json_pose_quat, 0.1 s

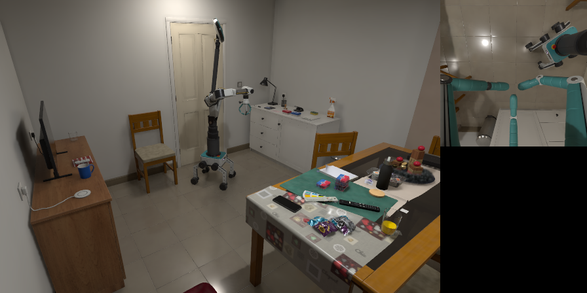R 470 -171 987, 1 0 -100, -42 91 -1, 20, tips 0 -17 167, 14 8 167, -14 8 168. Base. Camera 1204 -2776 1718, -34 86 -37, 93 37 -1
{"arm": {"position": [0.470, -0.171, 0.987], "rotation": [0.003, -0.213, 0.977, -0.002], "gripper": 0.020, "thumb": [0.000, -0.017, 0.167], "index": [0.014, 0.008, 0.167], "middle": [-0.014, 0.008, 0.168]}, "base": [0.000, 0.000, 0.000]}

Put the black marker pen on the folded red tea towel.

{"arm": {"position": [0.470, -0.173, 0.986], "rotation": [0.003, -0.213, 0.977, -0.001], "thumb": [0.000, -0.017, 0.168], "index": [0.015, 0.008, 0.167]}, "base": [0.007, 0.009, 0.024]}
